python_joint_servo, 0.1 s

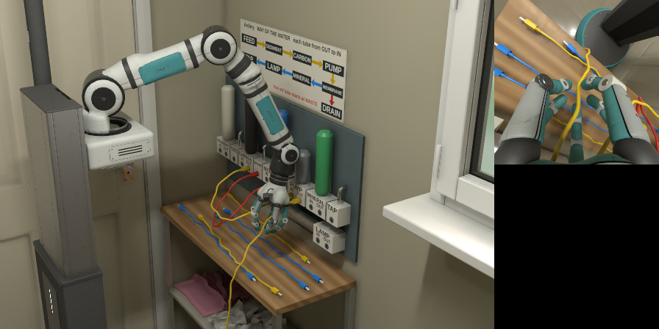R joints 21 63 91 -10 43 -86, 489 -193 939, -32 -1 -95, 25 96 -10, 36, tips 0 -25 147, 24 -8 147, 15 21 146, -15 21 146, -24 -8 146. Torso joints 935. Base. Camera -578 -1834 1956, 48 79 -38, 85 -52 -1
arm.servo_j([0.359, 1.106, 1.589, -0.177, 0.758, -1.509])
arm.gripper.move(0.036)
arm.move_thumb(0.000, -0.025, 0.147)
arm.move_index(0.024, -0.008, 0.147)
arm.move_middle(0.015, 0.021, 0.146)
arm.move_ring(-0.015, 0.021, 0.146)
arm.move_little(-0.024, -0.008, 0.146)
torso.move(0.935)
base.move(0.000, 0.000, 0.000)

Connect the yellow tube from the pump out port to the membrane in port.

arm.servo_j([0.360, 1.113, 1.587, -0.178, 0.753, -1.509])
arm.gripper.move(0.022)
arm.move_thumb(0.000, -0.020, 0.147)
arm.move_index(0.019, -0.006, 0.147)
arm.move_middle(0.011, 0.015, 0.146)
arm.move_ring(-0.012, 0.015, 0.146)
arm.move_little(-0.019, -0.006, 0.146)
